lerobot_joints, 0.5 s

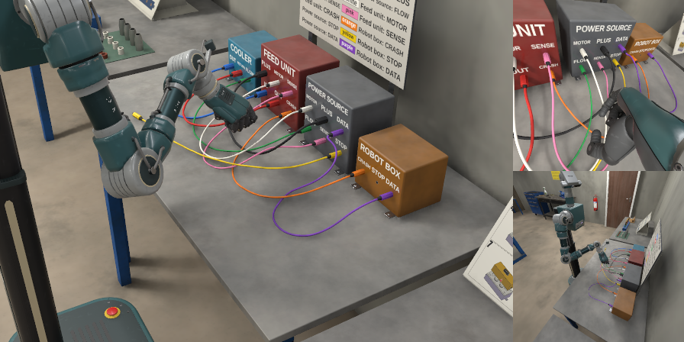R joints 9 22 -38 118 -6 -90 93, 469 -62 100, 18 35 -92, 71 -69 -12, 13, tips 17 27 106, 17 67 108, 6 43 74, -10 40 66, -22 40 59. Torso joints 808. Base. Camera -196 -1412 989, 39 73 -57, 88 -48 0
{"j1.pos": 9.4, "j2.pos": 21.6, "j3.pos": -37.5, "j4.pos": 117.6, "j5.pos": -6.1, "j6.pos": -89.7, "j7.pos": 92.9, "grip.pos": 14, "thumb_x.pos": 16.9, "thumb_y.pos": 27.0, "thumb_z.pos": 106.3, "index_x.pos": 17.2, "index_y.pos": 67.3, "index_z.pos": 108.0, "middle_x.pos": 6.2, "middle_y.pos": 43.4, "middle_z.pos": 74.0, "ring_x.pos": -9.8, "ring_y.pos": 39.9, "ring_z.pos": 66.1, "little_x.pos": -21.8, "little_y.pos": 39.5, "little_z.pos": 59.1, "t1.pos": 808.3, "forward.pos": 0.0, "left.pos": 0.0, "turn_left.pos": 0.0}

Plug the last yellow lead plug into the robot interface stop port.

{"j1.pos": 10.5, "j2.pos": 17.3, "j3.pos": -53.6, "j4.pos": 119.2, "j5.pos": -8.9, "j6.pos": -82.7, "j7.pos": 83.3, "grip.pos": 14, "thumb_x.pos": 17.0, "thumb_y.pos": 27.1, "thumb_z.pos": 106.2, "index_x.pos": 17.1, "index_y.pos": 67.1, "index_z.pos": 107.9, "middle_x.pos": 6.2, "middle_y.pos": 43.4, "middle_z.pos": 73.6, "ring_x.pos": -9.8, "ring_y.pos": 39.9, "ring_z.pos": 66.2, "little_x.pos": -21.6, "little_y.pos": 39.5, "little_z.pos": 59.2, "t1.pos": 808.3, "forward.pos": 0.2, "left.pos": 0.0, "turn_left.pos": 0.0}
